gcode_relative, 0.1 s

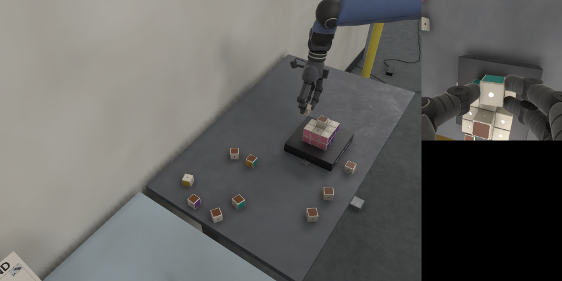R 819 -322 156, -6 21 -98, 26 -94 -21, 28, tips 0 -25 176, 15 25 178, -15 26 178. Base. Camera 199 556 1013, 59 -41 -70, -64 -77 -8

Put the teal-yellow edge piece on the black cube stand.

G91 G1 X-7.4 Y-7.4 Z-7.2 A0.0 B0.3 C-1.0 S14.0
